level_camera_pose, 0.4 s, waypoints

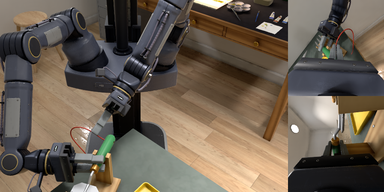R -112 627 490, 100 0 -3, 0 100 0, 26. L -132 604 590, -52 48 -70, -26 69 67, 2. Base. Camera 752, 0 63 78, 100 -1 0
R472657372600500497500600500026 L467651398448548430474569567002 B500500500

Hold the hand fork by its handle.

R472657373600500497500600500013 L469654397465555424496580560000
